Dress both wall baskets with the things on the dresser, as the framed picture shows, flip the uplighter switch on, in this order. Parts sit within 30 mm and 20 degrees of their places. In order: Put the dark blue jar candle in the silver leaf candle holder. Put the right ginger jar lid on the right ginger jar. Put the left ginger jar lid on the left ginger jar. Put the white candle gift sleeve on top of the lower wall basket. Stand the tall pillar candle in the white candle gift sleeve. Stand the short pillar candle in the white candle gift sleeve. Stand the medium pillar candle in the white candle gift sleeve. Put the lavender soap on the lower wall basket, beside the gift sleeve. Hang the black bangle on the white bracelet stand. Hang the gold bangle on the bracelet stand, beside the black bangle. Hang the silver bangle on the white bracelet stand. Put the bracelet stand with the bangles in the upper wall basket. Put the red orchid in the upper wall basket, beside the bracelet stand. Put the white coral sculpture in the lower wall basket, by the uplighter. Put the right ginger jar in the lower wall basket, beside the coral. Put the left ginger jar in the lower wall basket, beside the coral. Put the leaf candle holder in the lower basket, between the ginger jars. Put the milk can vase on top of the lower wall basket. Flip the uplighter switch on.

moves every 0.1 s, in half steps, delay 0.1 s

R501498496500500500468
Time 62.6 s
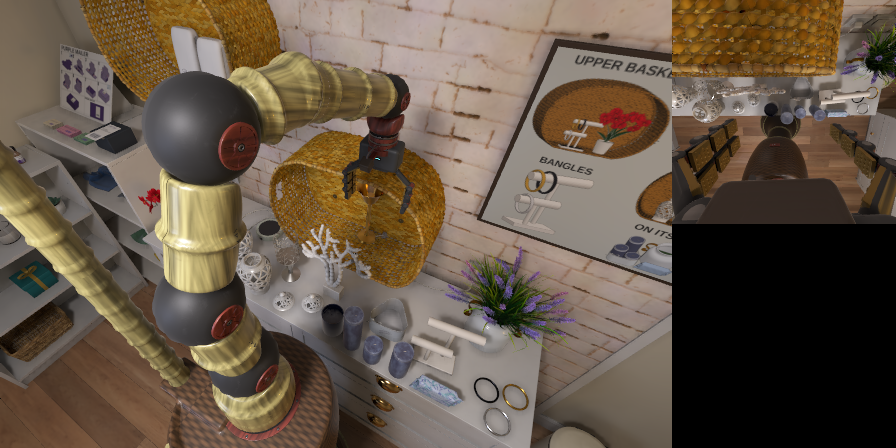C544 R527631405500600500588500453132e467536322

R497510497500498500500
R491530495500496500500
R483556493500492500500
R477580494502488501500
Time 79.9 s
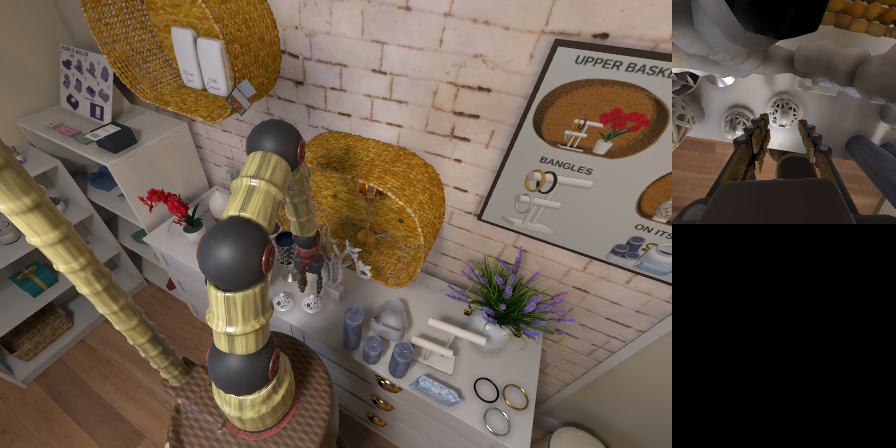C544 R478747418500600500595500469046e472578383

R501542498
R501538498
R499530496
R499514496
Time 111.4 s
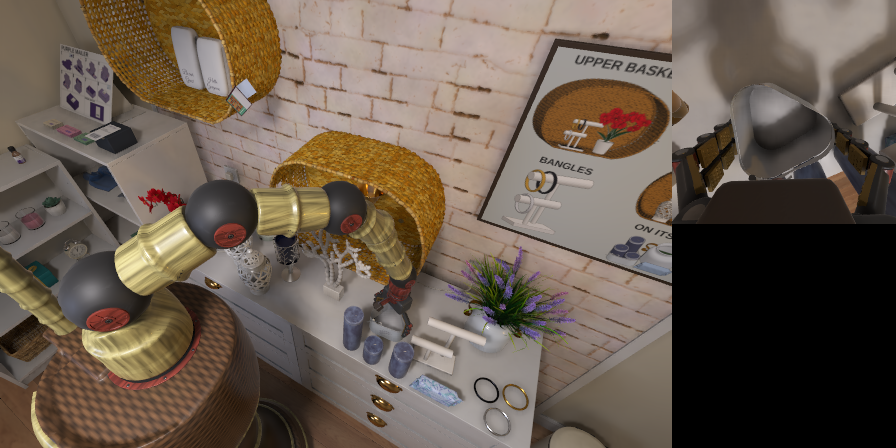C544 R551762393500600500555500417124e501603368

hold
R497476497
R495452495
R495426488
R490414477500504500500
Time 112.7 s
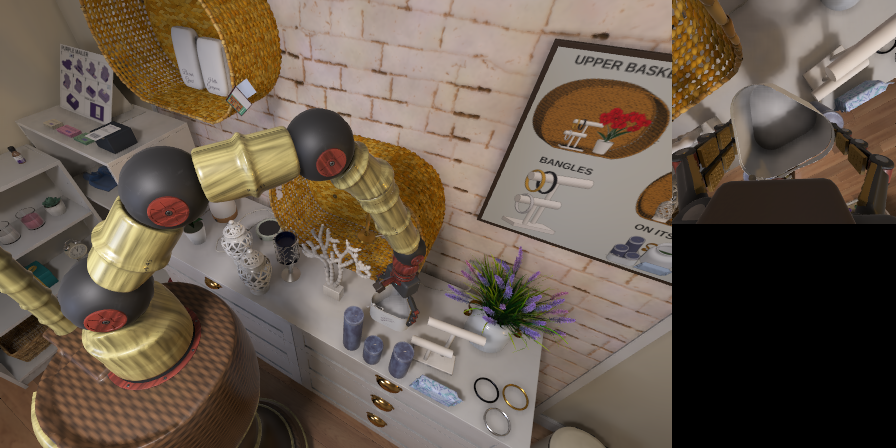C544 R547715380500600501550500413124e492561357

R483384485
R484384491499502502500
R484384498499506502500
R483384502499508502500
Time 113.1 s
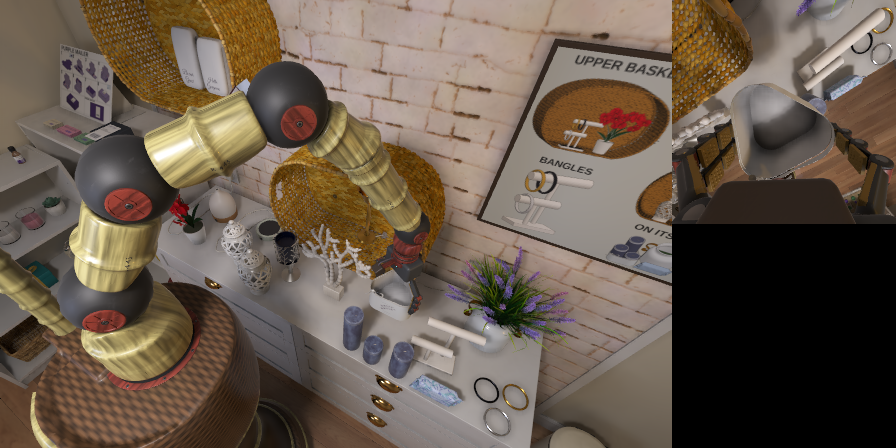C544 R544692378501600500549500413124e482543352

R481384507499508502500
R480384513499508502500
R478386521499508502500
R479386525499506502500
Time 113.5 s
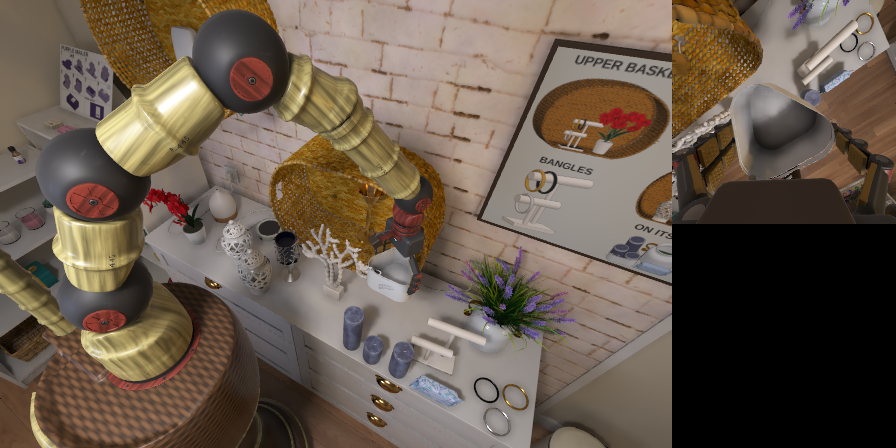C544 R541669380501600500544500410124e471529349

R480386528499506502500
R480388528
R480388530499504502500
R477390533499504502500
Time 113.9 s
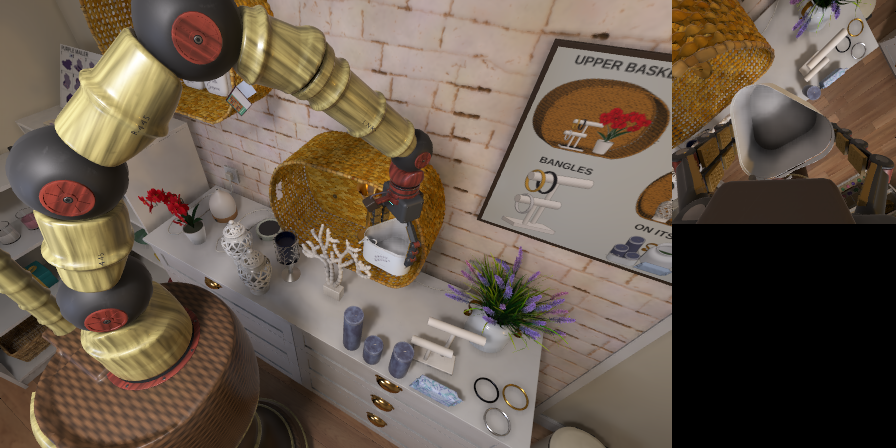C544 R537647385500600500541500409124e459518347

R474392541
R471396546500502500500
R466404557
R459414566499500502500
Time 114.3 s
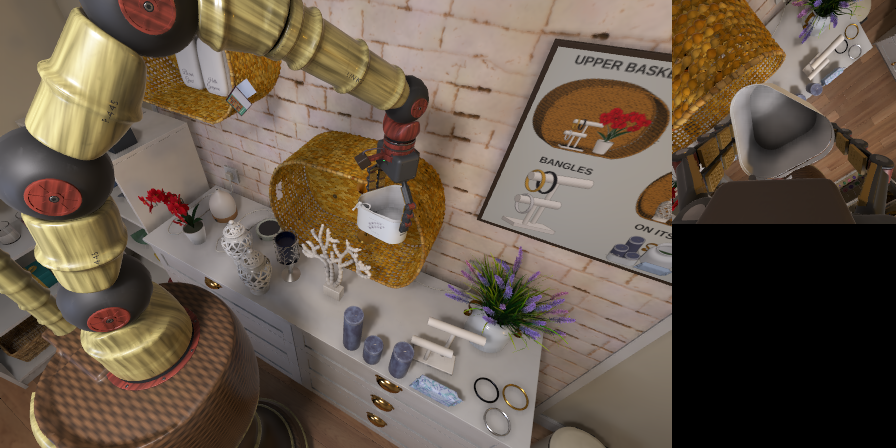C544 R532625394501600500539500408124e450511346

R455426575499498502500
R453438583499496502500
R449454590499494502500
R447466596502494501500
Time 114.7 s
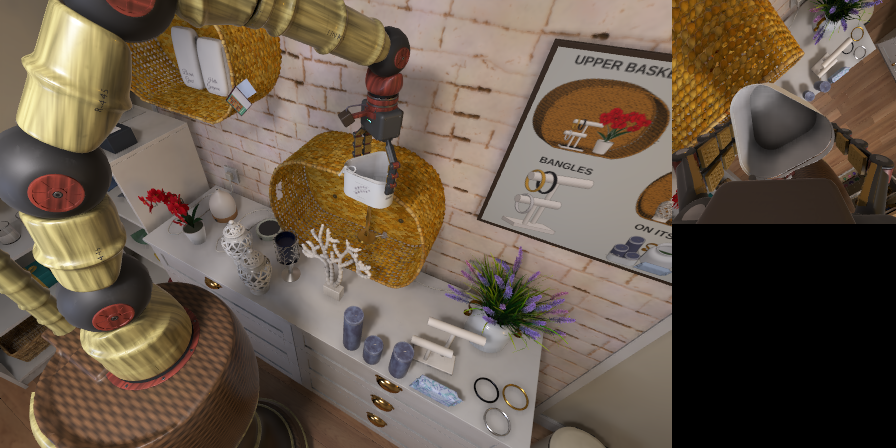C544 R523611410500600499540499408124e443509349

R445480597502494501500
R445488597502494501500
R445498597502492501500
R445500597502492501500
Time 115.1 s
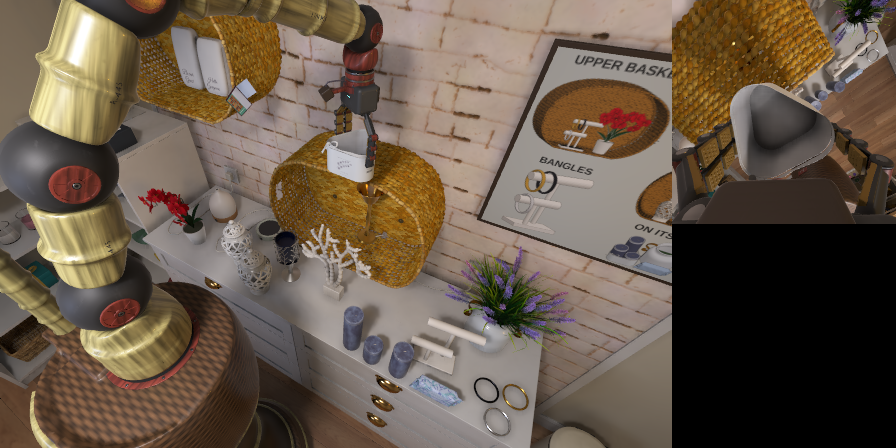C544 R513608431500600499544499410124e441510357

R445502597502494501500
R447502597502494501500
R449504590
R456506579502496501500
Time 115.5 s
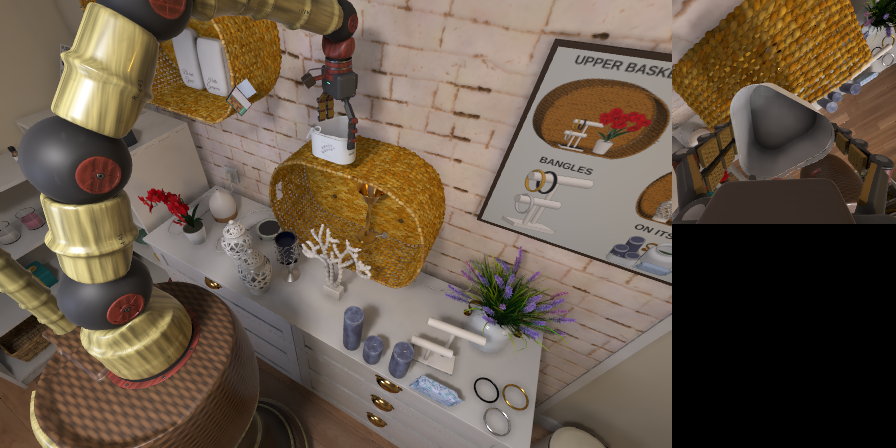C544 R501609452500600499549499413124e440513367

R468518558502496501500
R480532536
R490540514
R498536501
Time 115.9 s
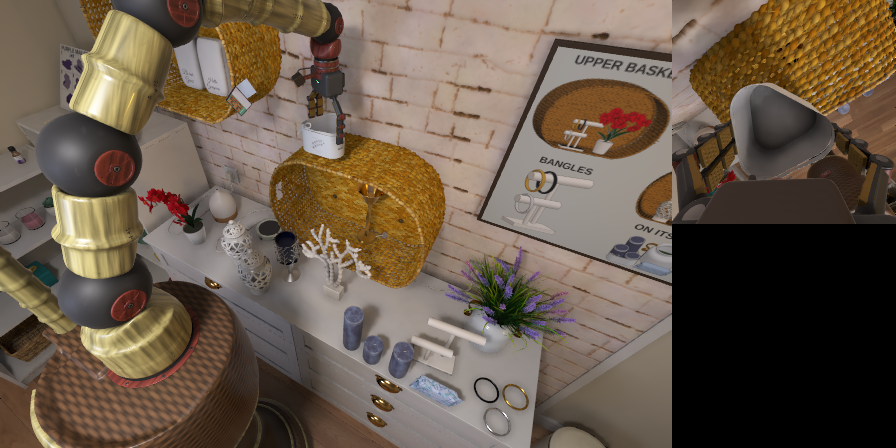C544 R495615463500600499550499414124e440518376

R501522496
hold
hold
R499496496
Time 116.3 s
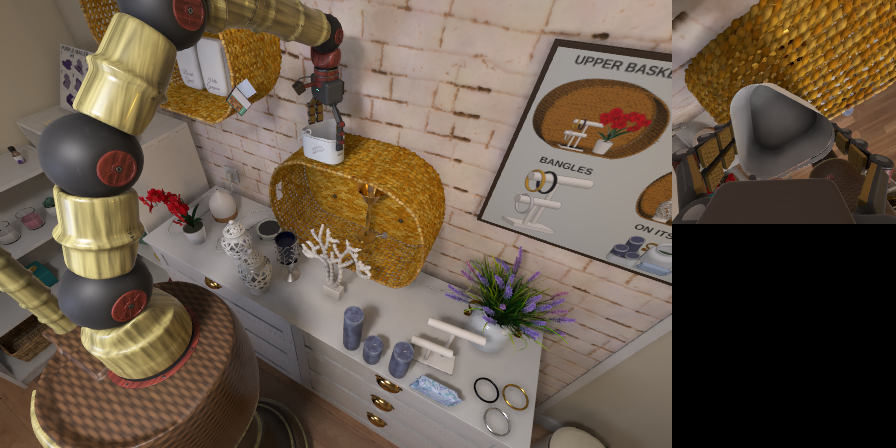C544 R495619464500600500550500414124e441519377

hold
hold
R502498494
R502498492
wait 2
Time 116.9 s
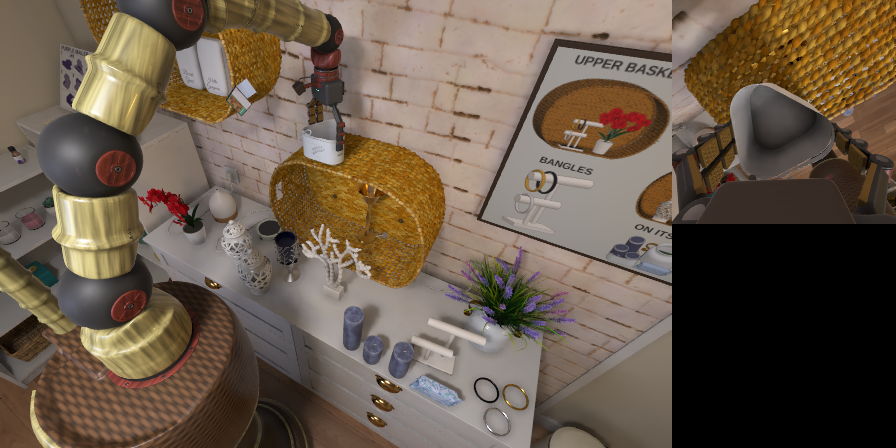C544 R495619463500600500550500414124e441519377

hold
hold
R501502498
R501506496
R501510496
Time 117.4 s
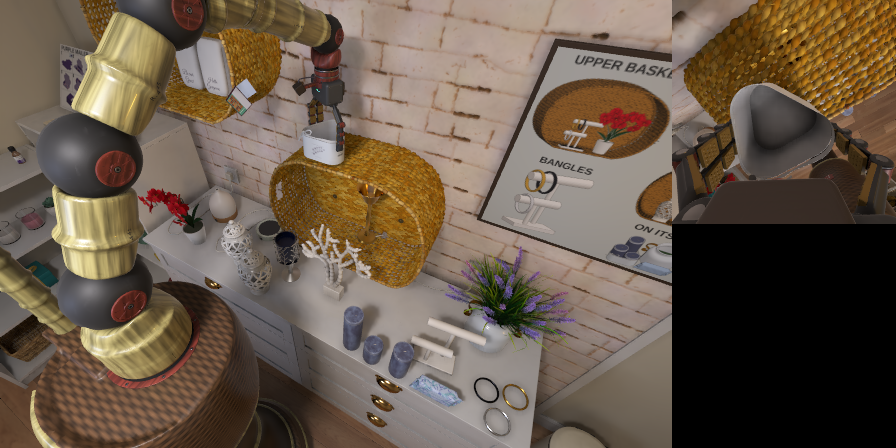C544 R495619463500600500550500414124e441519377

R501508496
R499506496
R499504496
R499504498
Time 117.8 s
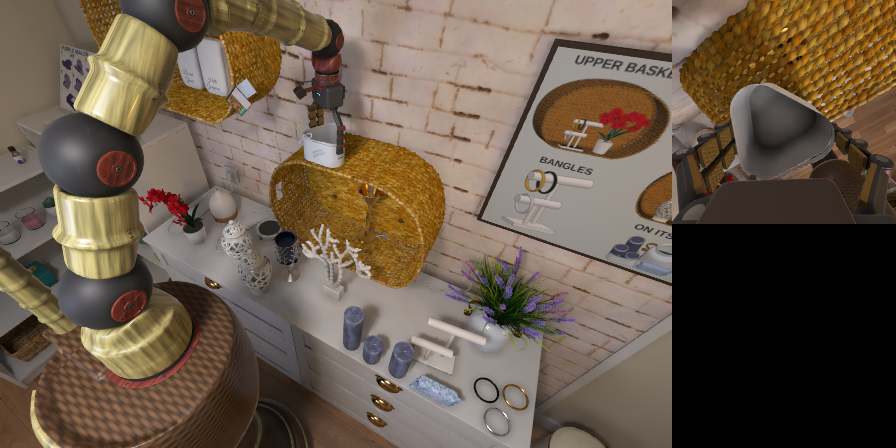C544 R495622463500600499550500414124e441520377

R499496496
hold
R501496498
hold
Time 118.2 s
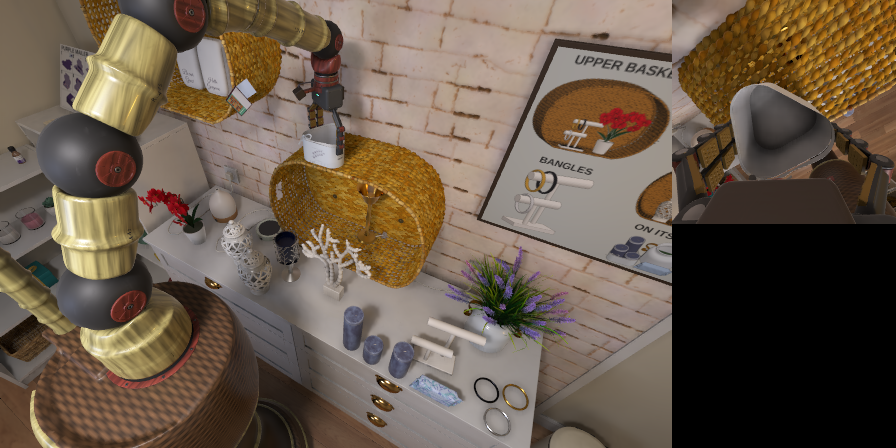C544 R495622463500600499550499414124e441520377

hold
hold
R499496496500500500508
hold
hold
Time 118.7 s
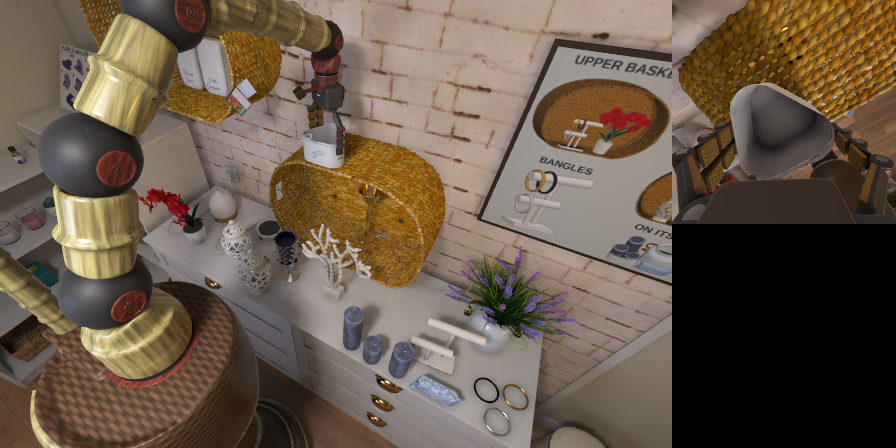C544 R495622463500600499550499413124e441520377

hold
hold
hold
hold
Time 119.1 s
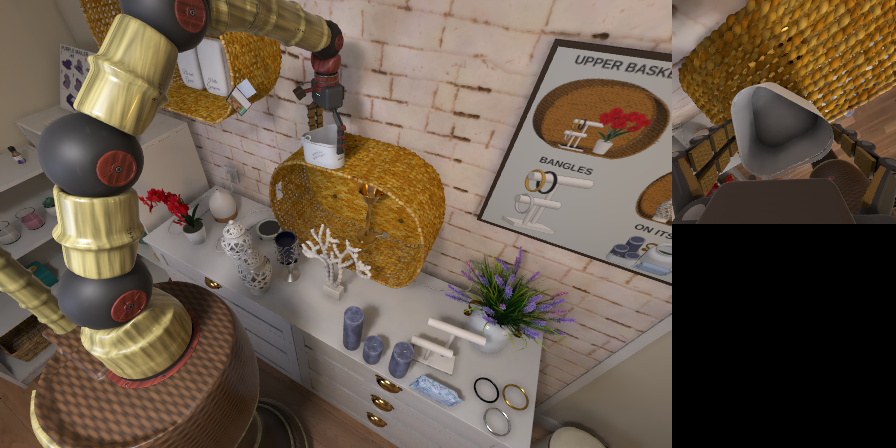C544 R495622463500600499550499413132e441520377

hold
R501482496
R501464496
R500444494502500501500
R498440485500500500460
R497444464500498500460
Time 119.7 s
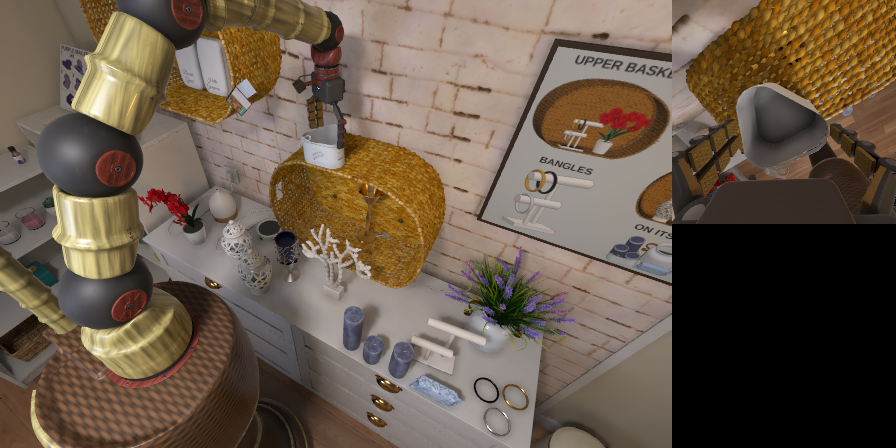C544 R495616463500600500550500414132e440518376

R497454441500496500460
R496462414499494502500
R495468395499494502500
R497482387500496500460
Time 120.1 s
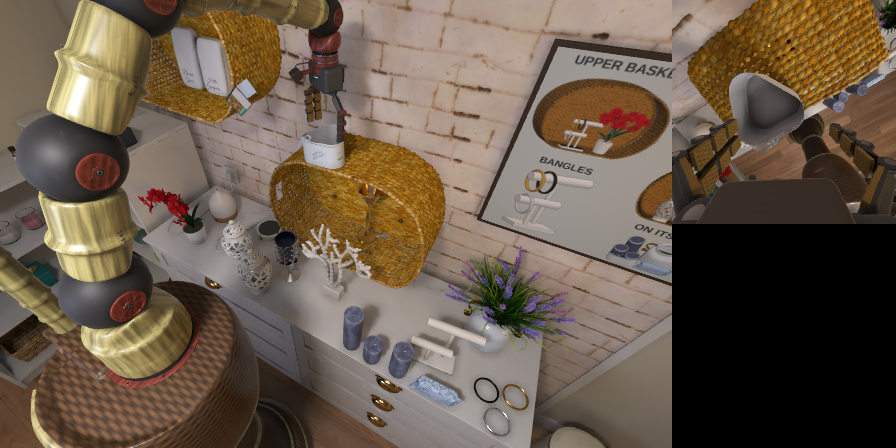C544 R494607453500600500553500415128e436512366

R501502390498496499500
R507534405498492501500
R513562421498488501500
R518588434498486501500
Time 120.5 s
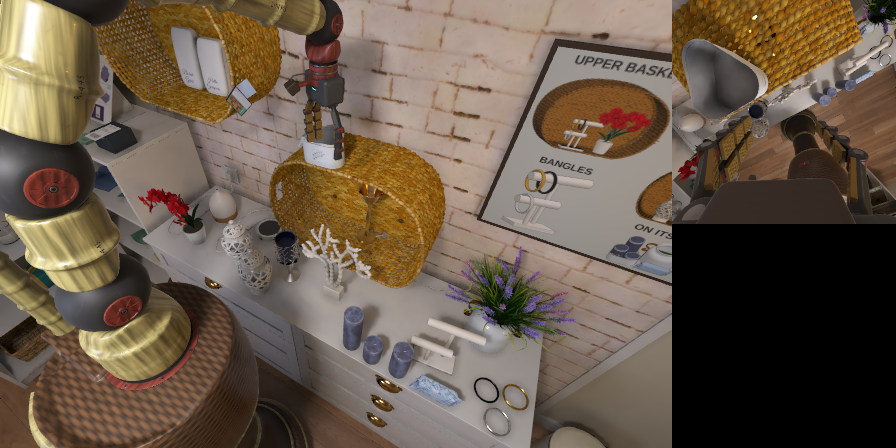C544 R495607431500600501556501417095e431506352

R519596443498488499500
R518600447498488499500
R517600446501490498500
R515600444501490498500
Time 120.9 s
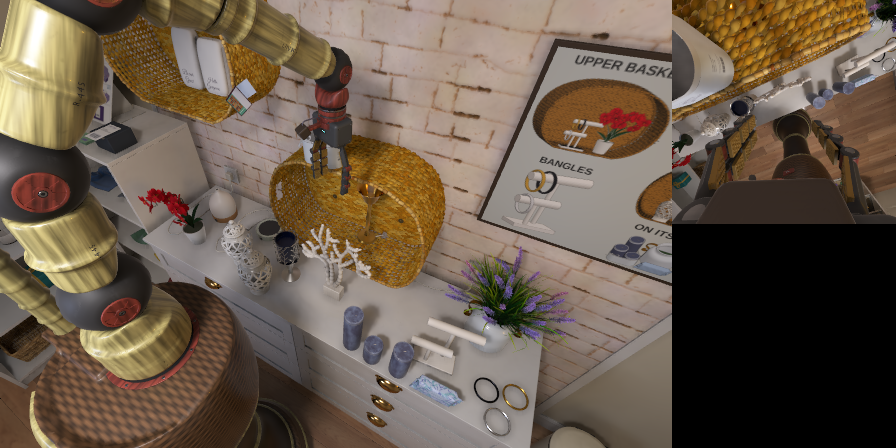C544 R499627419499600500564500423089e434508351

R517600445501490498500
R518600449501490498500
R518602449500490500500
R518602449500490500500
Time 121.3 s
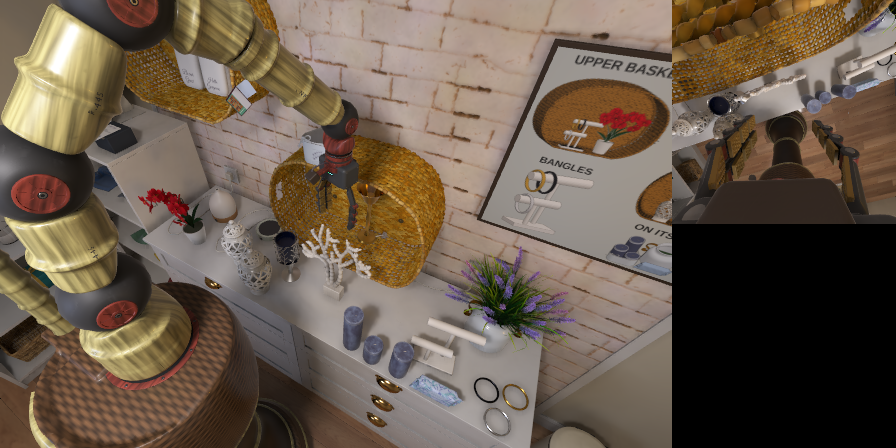C544 R503648408499600500569501428088e442513353

R518600449501490498500
R518600449499490498500
R516600448499490498500
R516602448501490498500
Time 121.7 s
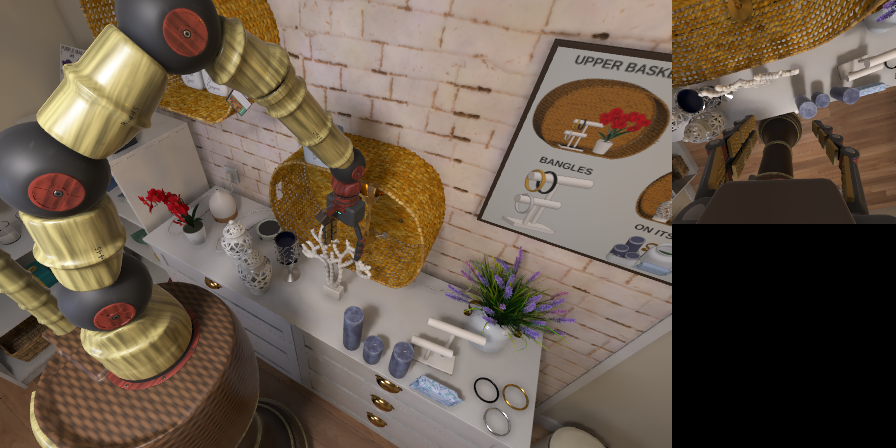C544 R507670398499600500574501433088e452521356

R518600449501492498500
R518600449501492498500
R517598451501490498500
R515594452501492498500
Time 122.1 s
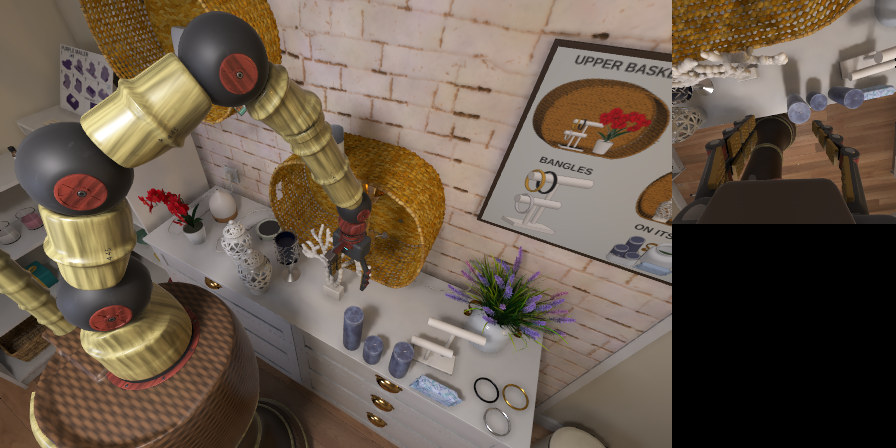C544 R511692387499600500578501438088e465532358

R513584458501492498500
R511564468
R508542479501496498500
R501518490
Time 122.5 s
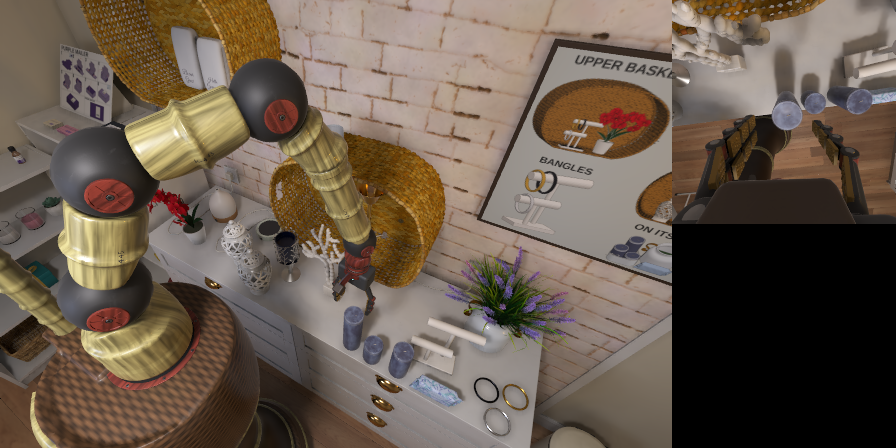C544 R515710379499600500582501442088e476545358

R497504495
R496496499499500498500
R498496499
hold
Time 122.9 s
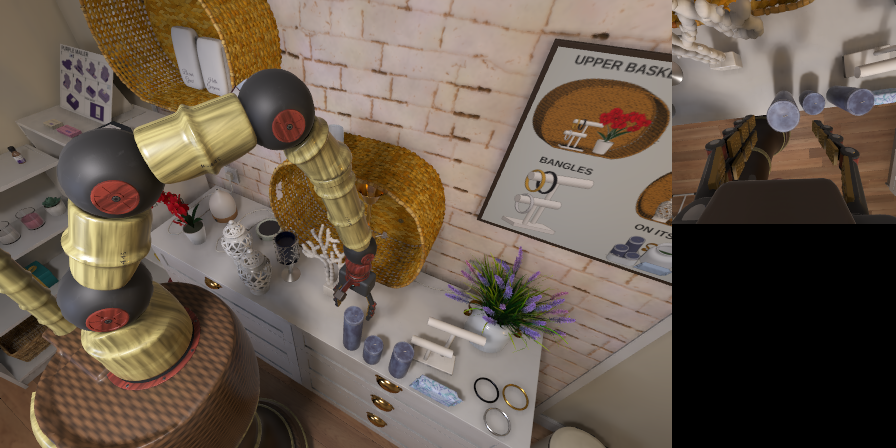C544 R515713377499600500582501443088e477547358

R498500499
R498516499
R498534501
R497546503
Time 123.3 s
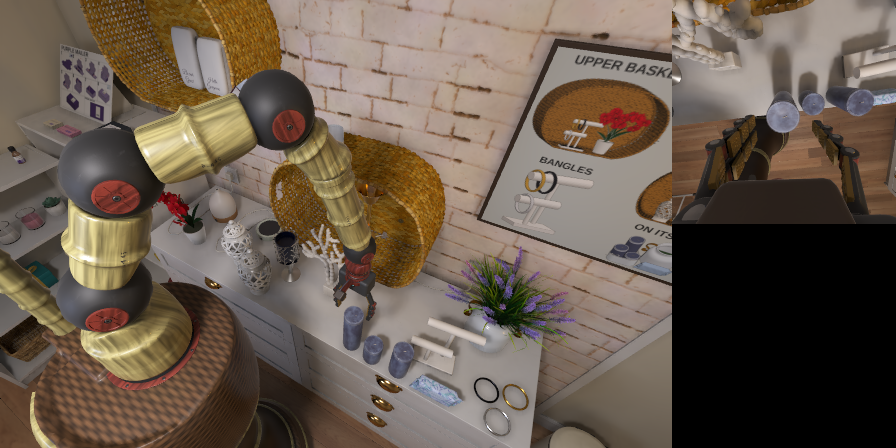C544 R515714378500600500582500443088e478548358

R499550504
R499548502
R498544501
R498534499
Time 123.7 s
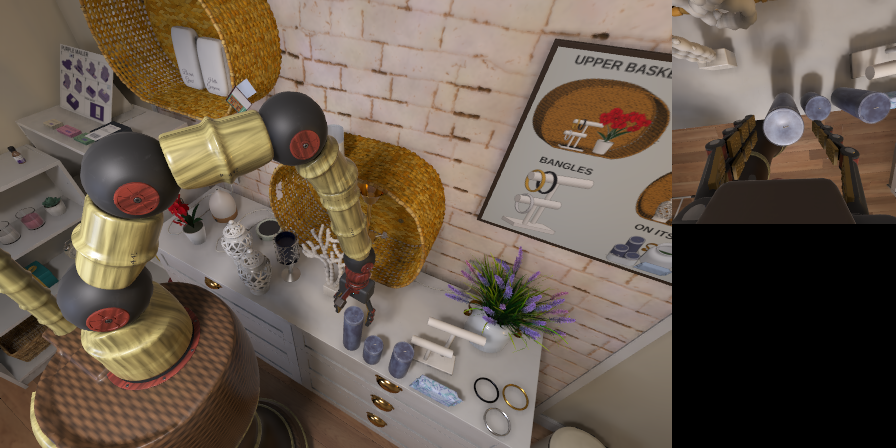C544 R515725378499600499582500443088e483557361

R494528498
R496516499
hold
hold
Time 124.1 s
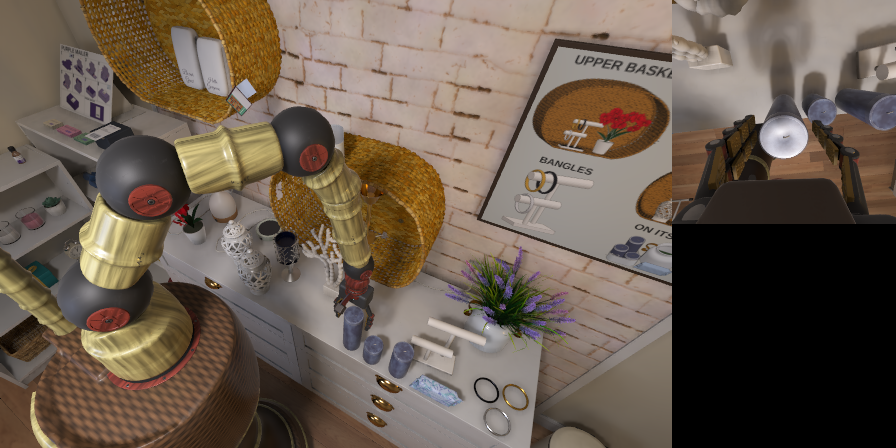C544 R515732378500600500582500443089e485563362

hold
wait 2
R496496501
hold
hold
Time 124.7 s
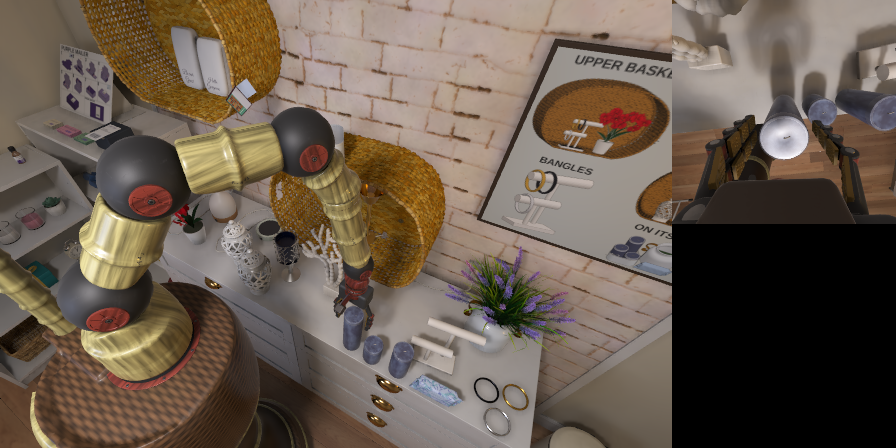C544 R515732379500600500582500443088e485563362

hold
R496496499500500500469
hold
hold
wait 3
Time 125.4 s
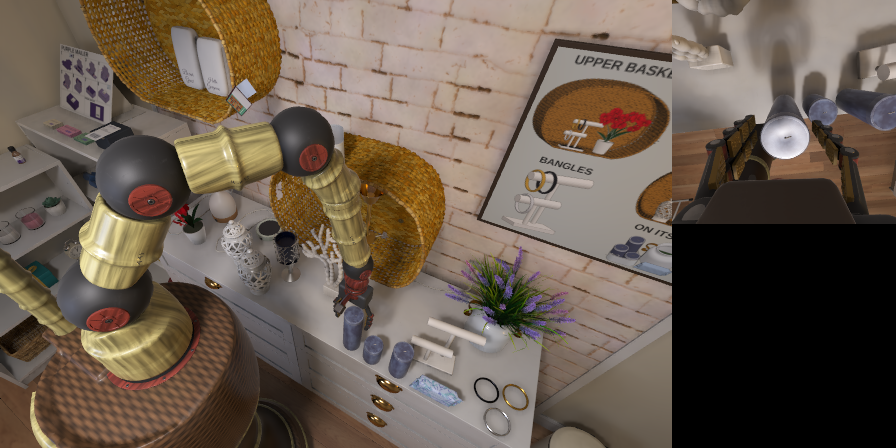C544 R515732379500600500582500443086e485562363

hold
hold
hold
hold
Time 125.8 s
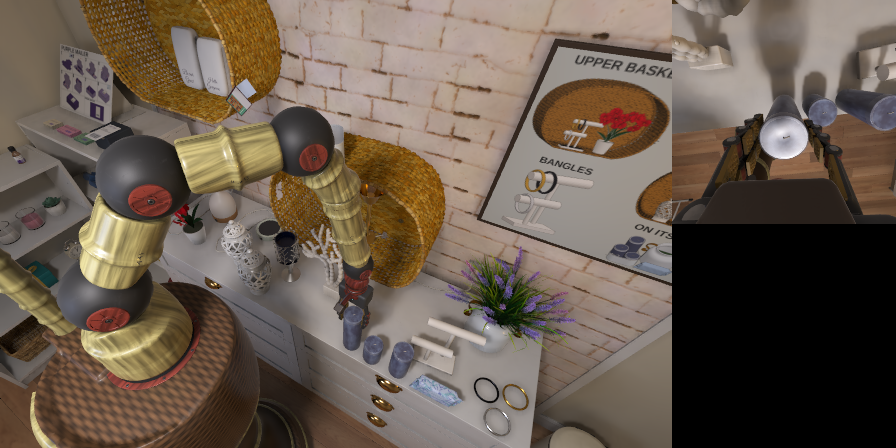C544 R515732379500600500582500443063e485562363

R496498499500500500492
hold
hold
hold
hold
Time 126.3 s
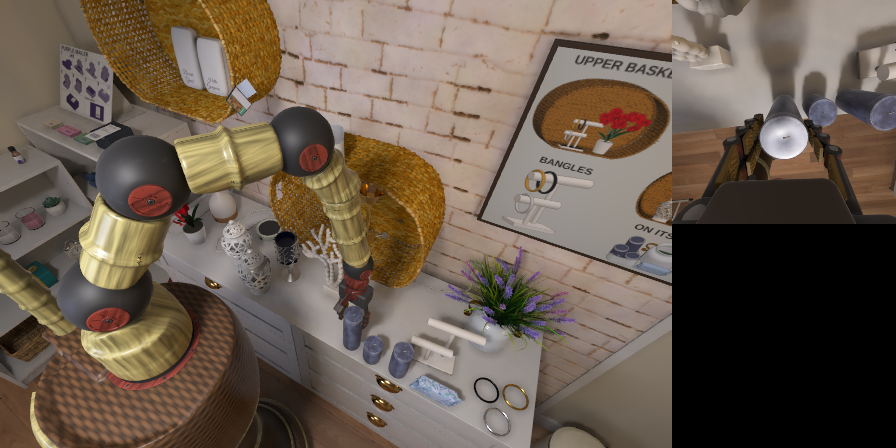C544 R515732379500600500582500443063e485562363

hold
hold
R498476499
R496450499
R499418504
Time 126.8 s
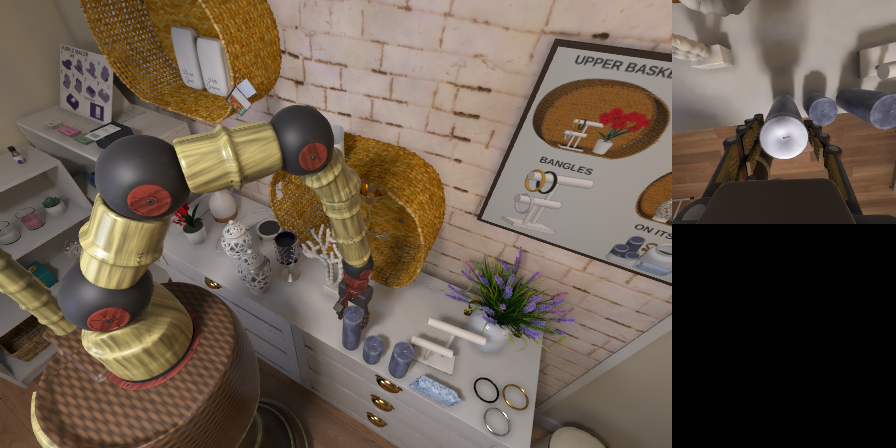C544 R515730379499600500582500443063e484562362

R495394505
R490384514
R486384523501500498500
R483388533
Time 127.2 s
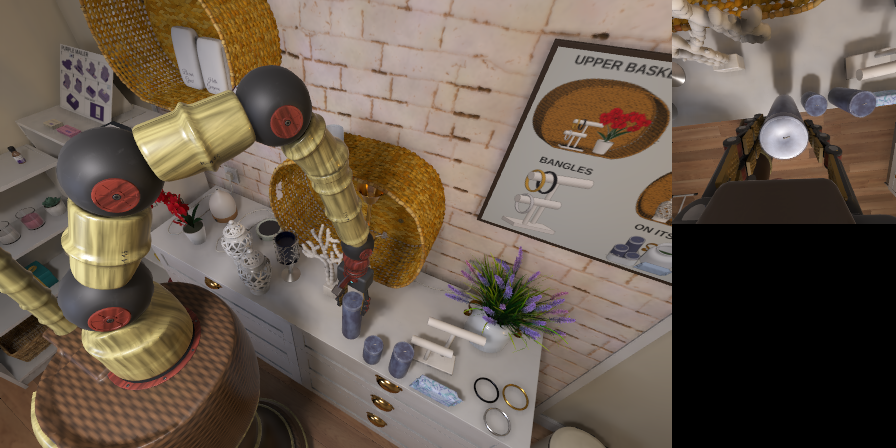C544 R514710380500600500582500443063e476546359

R482388537
R481386540500502500500
R479388538
R479388538501500498500
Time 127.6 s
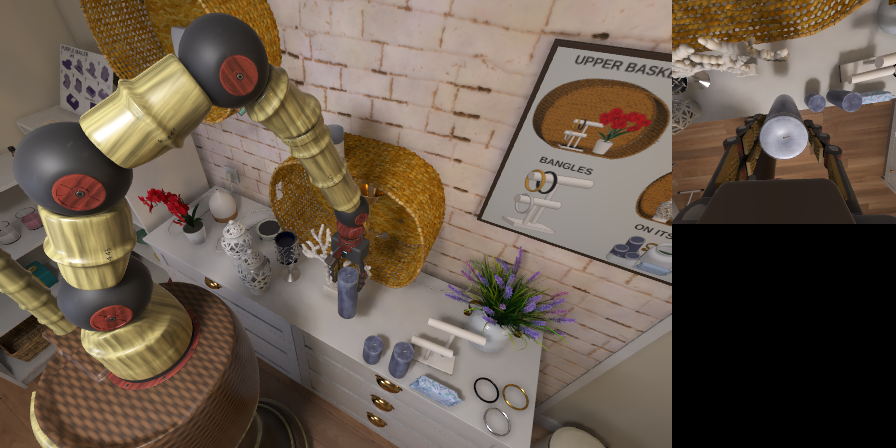C544 R510688388500600499582499442063e463531358

R478388535
R480386536499500498500
R479386538
R479388540
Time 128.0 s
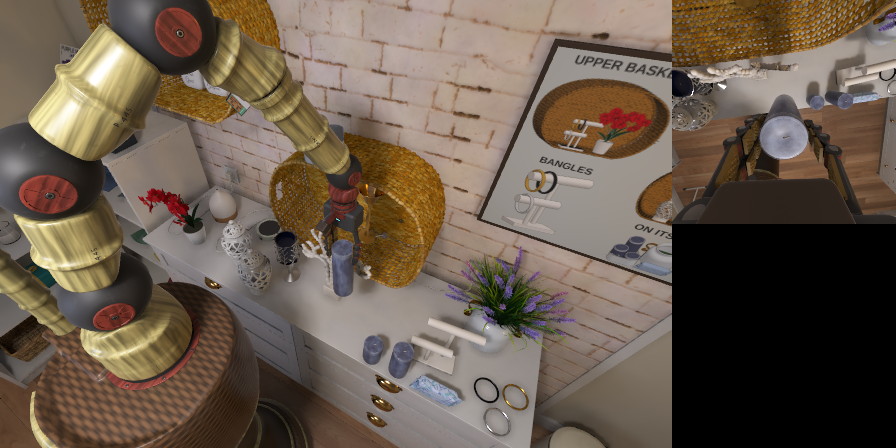C544 R506666395502600499582498442063e450519354

R479388540
R479386538501502498500
R480386536
R479386538
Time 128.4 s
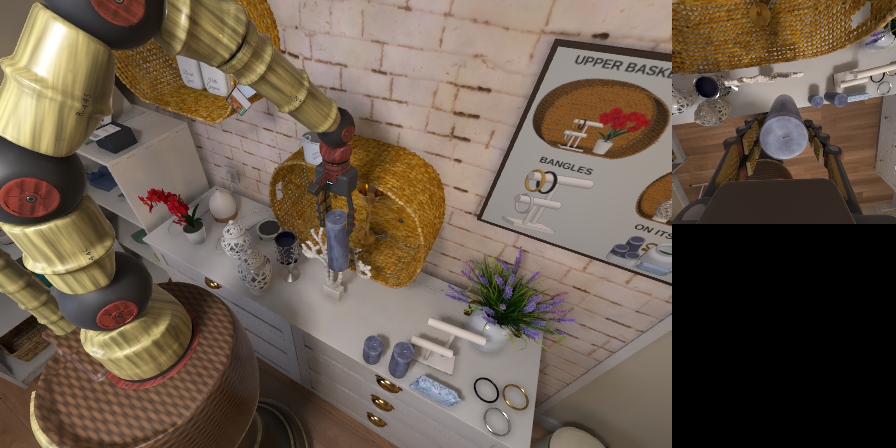C544 R502644403502600498581497442063e438511350

R479386538500502500500
R481386538
R481388538
R481388538501500498500
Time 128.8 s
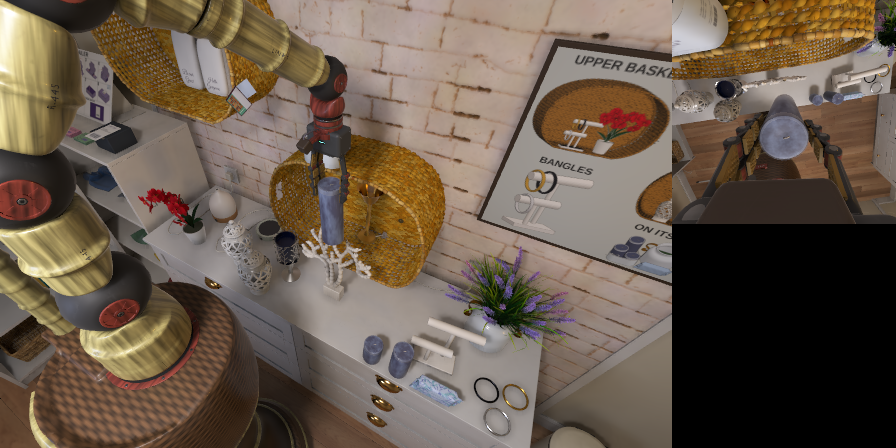C544 R497623411502600497581497441063e430506346

R480386536501502498500
R478386535501502498500
R478386535
R480388536501502498500
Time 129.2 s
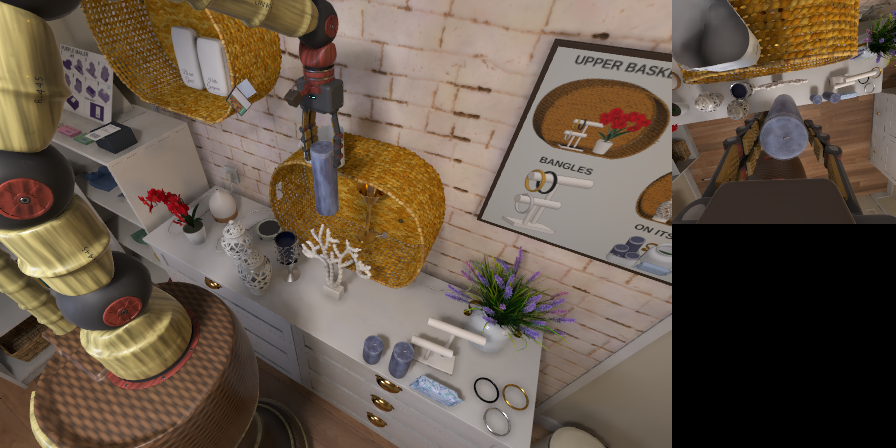C544 R493601419503600497580496440063e425502344

R481388538
R484392543501504498500
R486396552501506498500
R489406563501506498500
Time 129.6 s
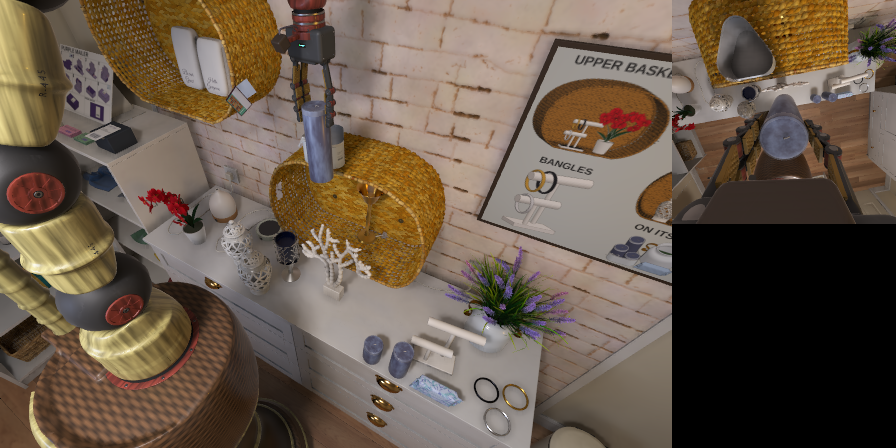C544 R489579428504600496579495439063e423501345

R494416575
R501434589500496500500
R507452597501492498500
R514476603502492499500
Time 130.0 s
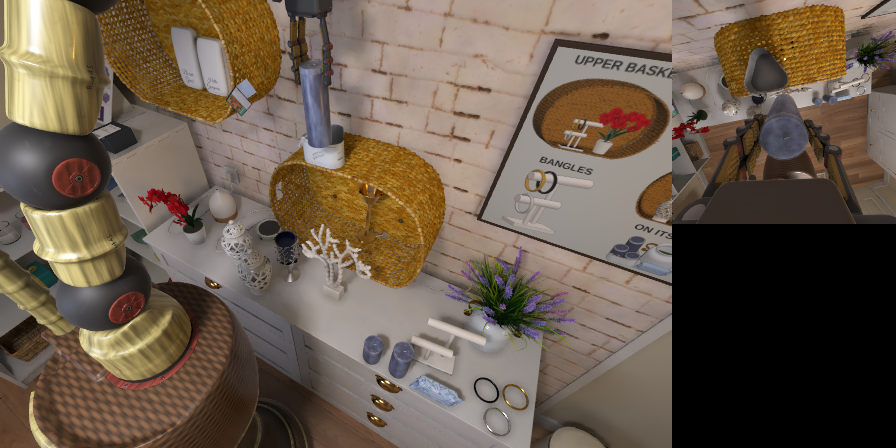C544 R488564445504600495579494439063e428504356

R517492604502494499500
R518504594502494501500
R519512582
R515512558502496499500
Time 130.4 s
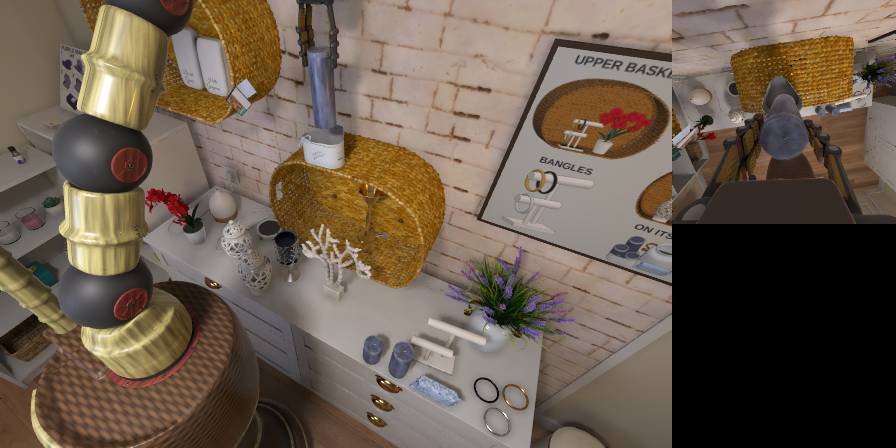C544 R492564467504600495581494442063e437515376

R511508536
R505500512
hold
hold
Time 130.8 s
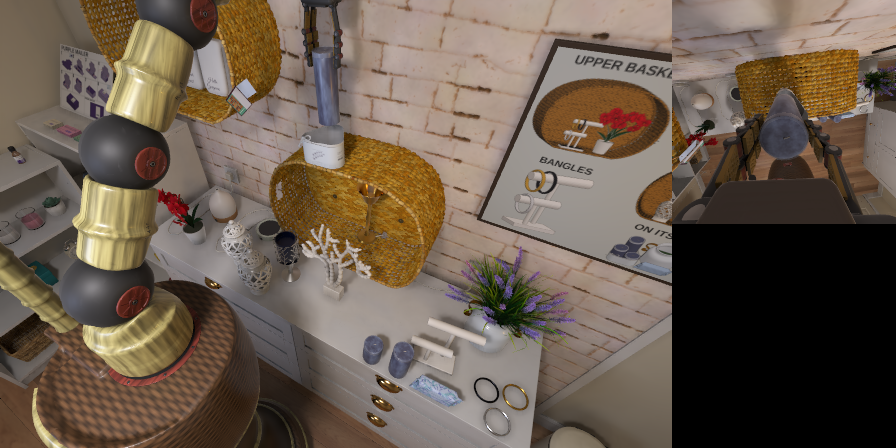C544 R494567475505600496582494443063e441522386

hold
hold
hold
R502496499
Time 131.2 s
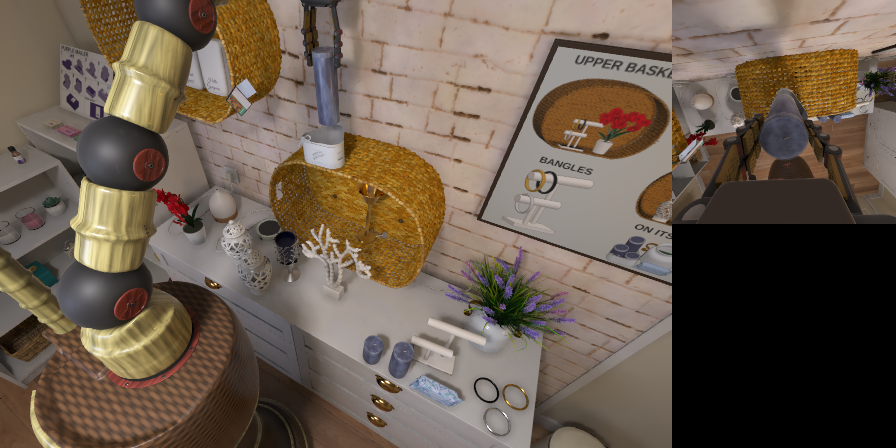C544 R494566475505600496582494443063e441522386

R503496495
hold
hold
R500494492
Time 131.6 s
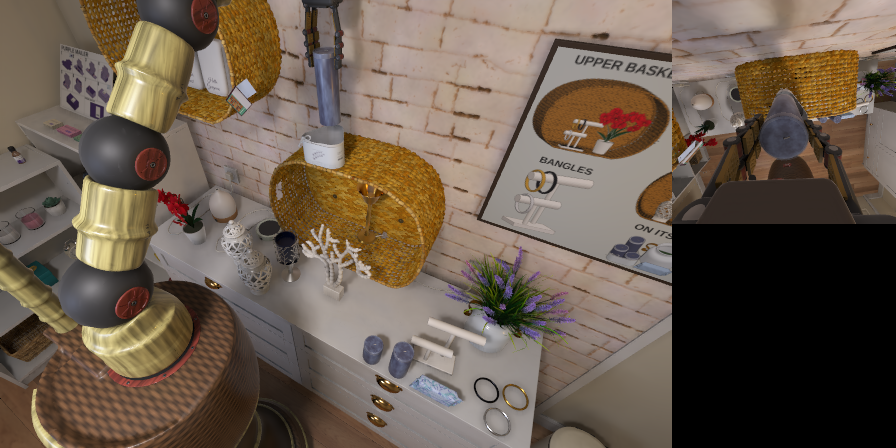C544 R494567475505600496582494443063e441522386

hold
R501498496
R502512492
R503532488
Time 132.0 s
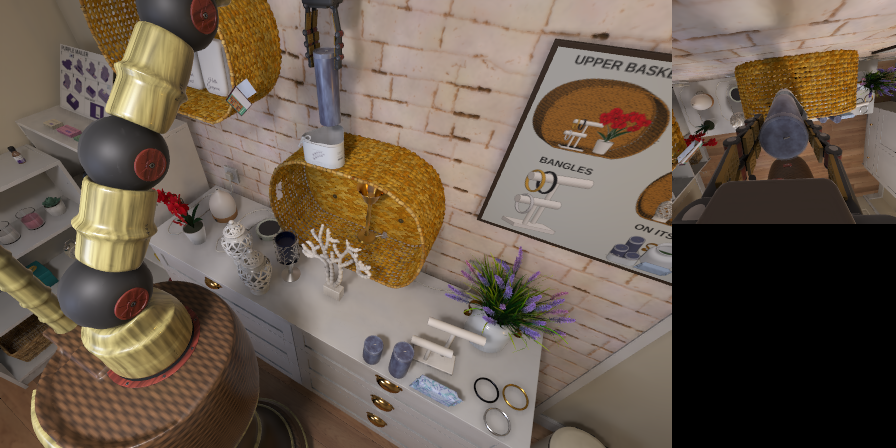C544 R495567475505600497582494443063e441522386

R504546486
R505550491
R505554495
R506556500
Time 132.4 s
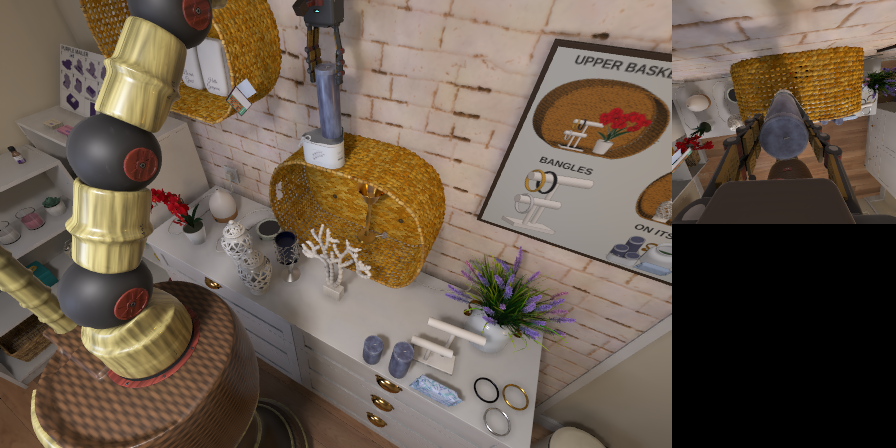C544 R495578474505600497582494443063e440520383

R508548502
R506536502
R504524501
R504514501
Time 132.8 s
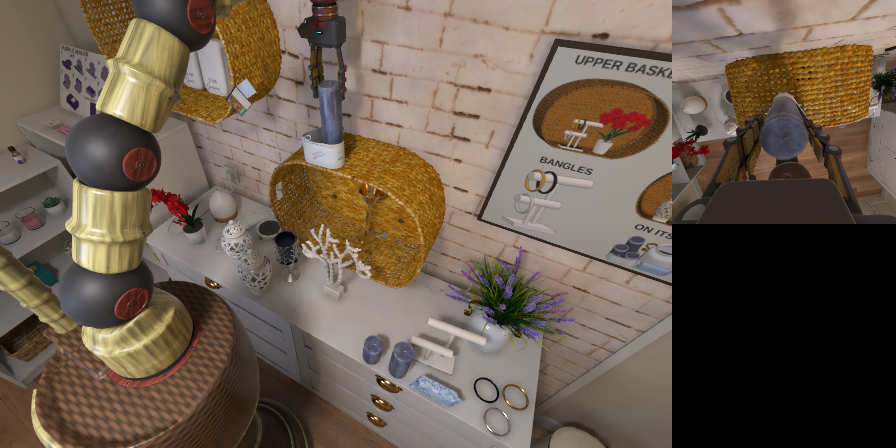C544 R497589475505600496582494443063e441522384

R504506499
R502506499
hold
R501498496
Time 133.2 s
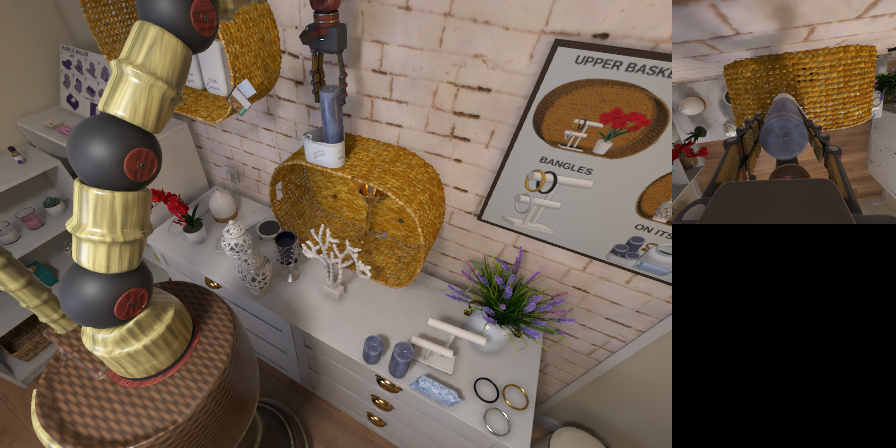C544 R498592476505600496582494443063e442523385

R501494496
hold
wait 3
R498492493
hold
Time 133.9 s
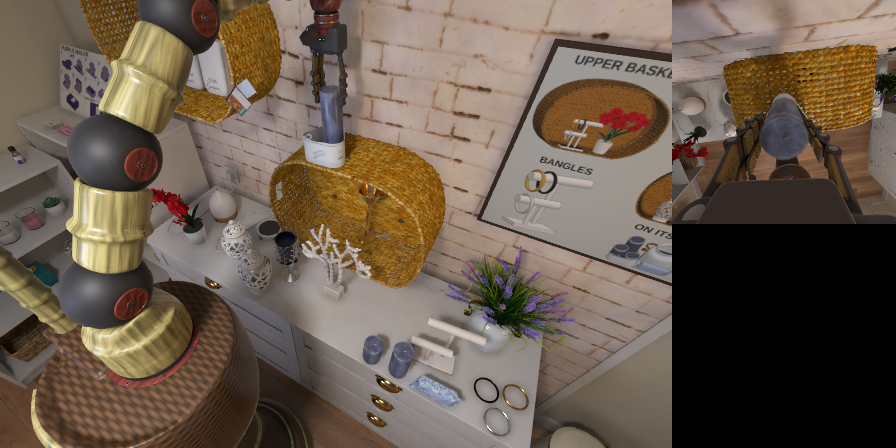C544 R498592476505600496582494443063e442523385

hold
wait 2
R500496494500500500521
hold
hold
